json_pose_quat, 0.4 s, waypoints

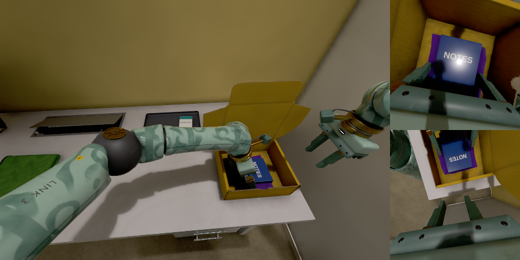R 395 -388 153, 0 21 -98, 100 -1 0, 45. L 430 -221 27, -2 -39 -92, -100 1 1, 109. Base. Head -5 48. Camera 176 -7 547, 67 -6 -74, -9 -100 0
{"right": {"position": [0.395, -0.388, 0.153], "rotation": [0.076, -0.706, -0.700, -0.075], "gripper": 0.045}, "left": {"position": [0.430, -0.221, 0.027], "rotation": [0.145, 0.690, -0.696, 0.135], "gripper": 0.109}, "base": [0.000, 0.000, 0.000], "head": [-0.087, 0.836]}

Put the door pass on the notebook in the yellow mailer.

{"left": {"position": [0.431, -0.219, 0.039], "rotation": [0.146, 0.690, -0.695, 0.136], "gripper": 0.110}}
